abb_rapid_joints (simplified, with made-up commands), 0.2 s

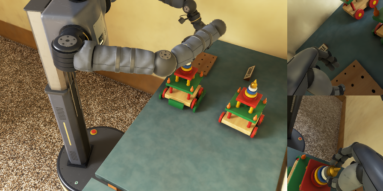R joints 83 -3 -83 53 117 -92 -90, 491 104 258, -1 0 -100, -84 55 0, 25, tips 15 27 124, 24 67 125, 6 67 125, -10 40 66, -22 39 59. L joints 50 67 -61 94 78 -45 -6, 560 351 152, 0 0 -100, -88 48 0, 40, tips 15 -19 124, 24 -74 125, 7 -74 125, -10 -40 66, -22 -39 59. Torso joints 781. Base. Camera 447 -990 1101, -10 69 -71, 99 15 0
T_ROB_R: MoveAbsJ [83.1,-3.3,-82.7,52.9,117.2,-92.4,-89.8], v10, fine, tool0;
T_ROB_R: g_MoveTo 25.1;
T_ROB_R: Set_thumb [14.9,27.1,124.5];
T_ROB_R: Set_index [23.8,67.4,125.1];
T_ROB_R: Set_middle [6.1,66.9,124.9];
T_ROB_R: Set_ring [-9.5,39.6,66.2];
T_ROB_R: Set_little [-21.7,39.2,59.0];
T_ROB_L: MoveAbsJ [49.8,66.9,-61.4,93.9,78.2,-45.1,-6.4], v10, fine, tool0;
T_ROB_L: g_MoveTo 39.6;
T_ROB_L: Set_thumb [15.1,-19.5,124.1];
T_ROB_L: Set_index [23.7,-74.4,125.2];
T_ROB_L: Set_middle [6.6,-73.9,125.2];
T_ROB_L: Set_ring [-9.8,-40.3,65.8];
T_ROB_L: Set_little [-21.6,-39.1,59.5];
Set_torso [781.4];
Set_base [0.0,0.0,0.0];

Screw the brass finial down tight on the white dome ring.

T_ROB_R: MoveAbsJ [83.2,-3.1,-82.7,53.5,116.9,-91.9,-88.9], v20, fine, tool0;
T_ROB_R: g_MoveTo 19.3;
T_ROB_R: Set_thumb [14.8,29.6,124.4];
T_ROB_R: Set_index [23.8,64.6,125.0];
T_ROB_R: Set_middle [6.1,65.0,124.9];
T_ROB_R: Set_ring [-9.5,39.7,65.7];
T_ROB_R: Set_little [-21.2,39.3,58.8];
T_ROB_L: MoveAbsJ [49.8,66.9,-61.4,93.9,78.3,-45.1,-6.5], v10, fine, tool0;
T_ROB_L: g_MoveTo 39.3;
T_ROB_L: Set_thumb [15.2,-19.3,124.1];
T_ROB_L: Set_index [23.6,-74.4,125.2];
T_ROB_L: Set_middle [6.6,-74.1,125.2];
T_ROB_L: Set_ring [-9.9,-40.8,65.7];
T_ROB_L: Set_little [-20.6,-39.1,59.1];
